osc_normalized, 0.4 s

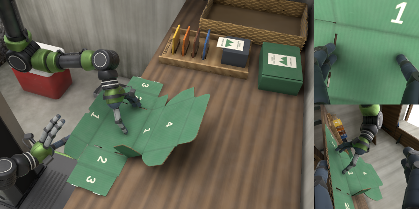R 325 19 915, 44 83 34, 3 -39 92, 126, tips 0 -81 142, 12 74 146, -12 74 147. L 477 185 842, 43 7 -90, 7 -100 -4, 114, tips 0 66 146, 12 -65 147, -12 -65 147. Base. Camera 809 -442 1687, -23 63 -74, 94 33 0

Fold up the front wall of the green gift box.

[0.301, -0.021, 0.126, -0.033, 0.038, 0.005, -0.92, 0.000, 0.027, 0.014, 0.000, 0.000, 0.000, 0.000, 0.000, 0.000, 0.000, 0.000, 0.000, 0.000, 0.000, 0.000, -0.80, 0.000, 0.000, 0.000, 0.000, 0.000, 0.000, 0.000, 0.000, 0.000, 0.000, 0.000, 0.000]
